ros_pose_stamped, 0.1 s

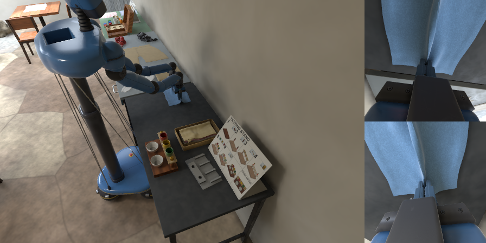R 606 5 856, 0 0 -100, 98 -21 0, 8. L 642 172 856, 0 0 -100, -98 21 0, 6. Base. Camera -158 -1344 2015, 37 63 -68, 85 -53 -3
right_pose: {position: {x: 0.6061, y: 0.0049, z: 0.8562}, orientation: {x: 0.778, y: 0.628, z: 0.002, w: 0.001}}
right_gripper: {position: 0.0077}
left_pose: {position: {x: 0.6418, y: 0.1723, z: 0.8564}, orientation: {x: 0.628, y: -0.778, z: 0.001, w: 0.001}}
left_gripper: {position: 0.0058}
base: {forward: 0.0000, left: 0.0000, turn_left: 0.000}

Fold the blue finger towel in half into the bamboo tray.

right_pose: {position: {x: 0.6052, y: 0.0042, z: 0.8708}, orientation: {x: 0.778, y: 0.628, z: 0.001, w: 0.001}}
right_gripper: {position: 0.0043}
left_pose: {position: {x: 0.6410, y: 0.1725, z: 0.8700}, orientation: {x: 0.628, y: -0.778, z: 0.004, w: -0.002}}
left_gripper: {position: 0.0047}
base: {forward: -0.0001, left: -0.0002, turn_left: 0.000}
